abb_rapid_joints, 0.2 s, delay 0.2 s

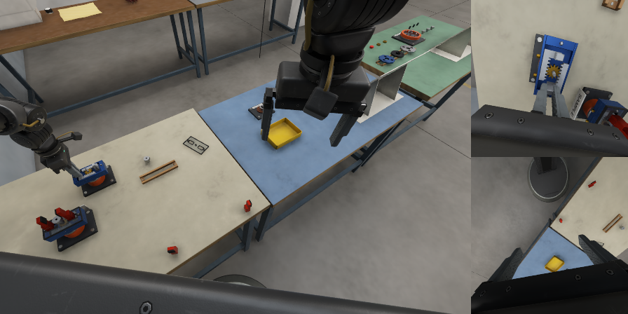R joints 151 8 -123 123 -38 40 -154, 379 -74 493, 0 0 -100, 0 100 0, 110. L joints 78 57 -121 49 -56 22 -140, 465 658 96, -4 -4 -100, -76 -64 6, 11. Torso joints 875. Camera 123 10 762, 59 7 -81, 12 -99 0
T_ROB_R: MoveAbsJ [150.7,7.9,-123.2,122.7,-37.9,39.6,-154.4], vmax, fine, tool0;
T_ROB_R: g_MoveTo 110.0;
T_ROB_L: MoveAbsJ [78.1,57.1,-120.8,49.1,-55.7,22.0,-140.3], vmax, fine, tool0;
T_ROB_L: g_MoveTo 11.0;
Set_torso [875.5];

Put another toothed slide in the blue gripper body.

T_ROB_R: MoveAbsJ [150.8,7.8,-123.1,122.7,-37.9,39.6,-154.2], vmax, fine, tool0;
T_ROB_L: MoveAbsJ [78.3,60.9,-118.3,56.9,-52.9,14.8,-137.4], vmax, fine, tool0;
T_ROB_L: g_MoveTo 0.0;
